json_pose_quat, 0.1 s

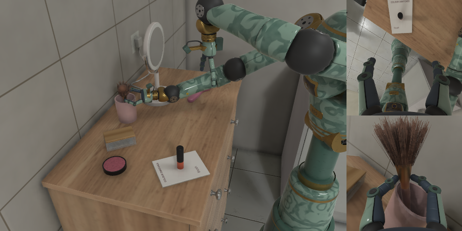R 625 -317 115, 100 2 9, -3 -88 48, 17, tips 0 -14 96, 0 14 97. L 411 -47 297, 0 0 -100, 0 -100 0, 83, tips 0 50 96, 0 -49 97. Camera 649 629 641, -17 -82 -55, -97 22 -3
{"right": {"position": [0.625, -0.317, 0.115], "rotation": [0.177, 0.652, 0.172, 0.717], "gripper": 0.017, "thumb": [0.000, -0.014, 0.096], "index": [0.000, 0.014, 0.097]}, "left": {"position": [0.411, -0.047, 0.297], "rotation": [0.001, -1.000, 0.000, 0.001], "gripper": 0.083, "thumb": [0.000, 0.050, 0.096], "index": [0.000, -0.049, 0.097]}}

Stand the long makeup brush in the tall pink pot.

{"right": {"position": [0.618, -0.317, 0.113], "gripper": 0.029, "thumb": [0.000, -0.025, 0.096], "index": [0.000, 0.025, 0.097]}}
